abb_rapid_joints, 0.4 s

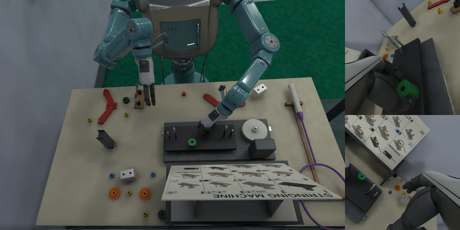R joints 84 18 -43 103 41 -115 51, 556 -110 318, 0 0 -100, 100 0 0, 96, tips 15 -12 123, 21 106 124, 4 106 125. L joints 77 28 -68 70 83 -58 -27, 623 106 97, 1 -1 -100, -50 87 -2, 29, tips 16 -26 124, 23 -71 126, 6 -69 125. Torso joints 248. Base. Camera 1018 24 972, -47 -8 -88, 0 100 -9
T_ROB_R: MoveAbsJ [84.3,18.4,-43.4,103.0,41.4,-115.5,51.4], vmax, fine, tool0;
T_ROB_R: g_MoveTo 96.0;
T_ROB_R: Set_thumb [15.0,-12.0,123.1];
T_ROB_R: Set_index [21.2,105.6,124.3];
T_ROB_R: Set_middle [4.0,106.3,125.3];
T_ROB_L: MoveAbsJ [77.4,27.6,-68.0,69.7,83.5,-58.0,-26.8], vmax, fine, tool0;
T_ROB_L: g_MoveTo 29.2;
T_ROB_L: Set_thumb [15.6,-25.9,124.2];
T_ROB_L: Set_index [23.4,-70.8,125.7];
T_ROB_L: Set_middle [6.4,-69.4,125.4];
Set_torso [248.4];
Set_base [0.0,0.0,0.0];

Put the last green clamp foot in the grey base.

T_ROB_L: MoveAbsJ [77.2,27.5,-68.1,69.6,83.4,-57.9,-26.9], vmax, fine, tool0;
T_ROB_L: g_MoveTo 39.4;
T_ROB_L: Set_thumb [15.5,-18.9,124.1];
T_ROB_L: Set_index [23.4,-76.8,125.6];
T_ROB_L: Set_middle [6.5,-76.3,125.3];
